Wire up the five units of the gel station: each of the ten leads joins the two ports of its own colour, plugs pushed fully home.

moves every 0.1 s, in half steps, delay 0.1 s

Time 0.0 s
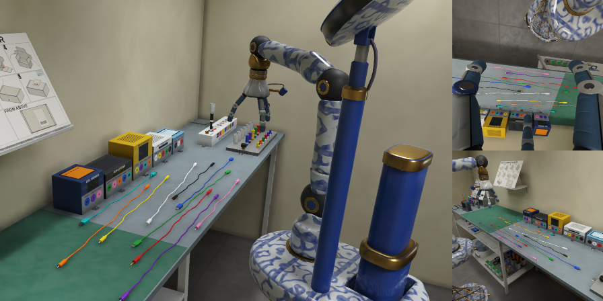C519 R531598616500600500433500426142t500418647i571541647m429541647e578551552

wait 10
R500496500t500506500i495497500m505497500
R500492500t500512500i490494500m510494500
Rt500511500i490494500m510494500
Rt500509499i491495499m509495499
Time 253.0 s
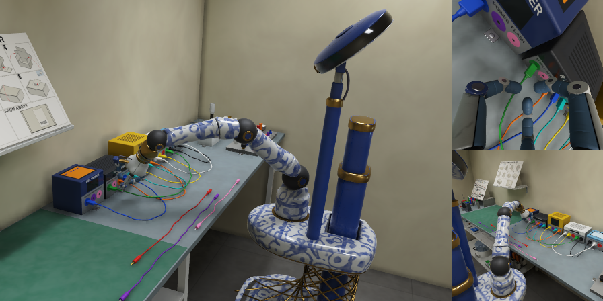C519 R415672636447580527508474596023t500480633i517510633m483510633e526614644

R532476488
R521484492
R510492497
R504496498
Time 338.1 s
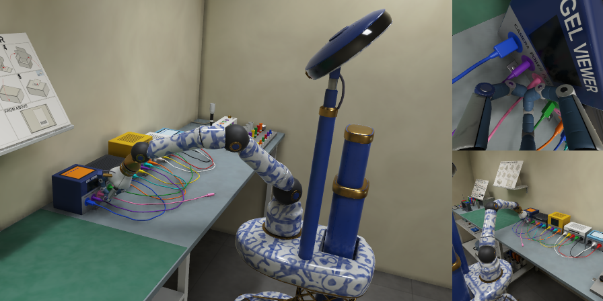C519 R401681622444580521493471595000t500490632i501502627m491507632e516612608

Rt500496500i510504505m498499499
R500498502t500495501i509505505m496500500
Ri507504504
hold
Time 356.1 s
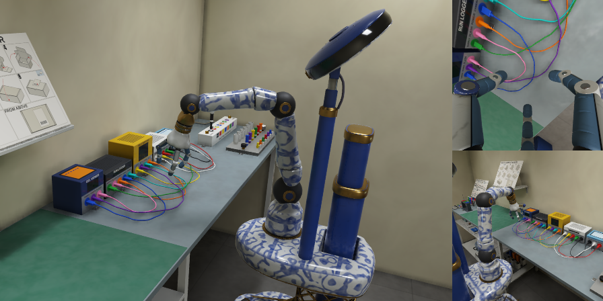C519 R460649629475596509590527466080t500453647i542524646m458524647e556586634

hold
hold
hold
hold
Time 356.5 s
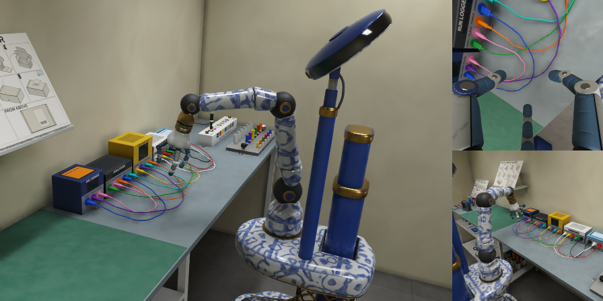C519 R460650629475596509590527466081t500452647i542524646m458524647e556586634

hold
hold
hold
hold
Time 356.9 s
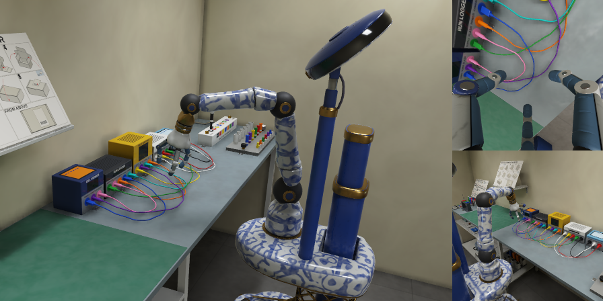C519 R460650629475596509590526466081t500452647i542524646m458524647e556586634

done
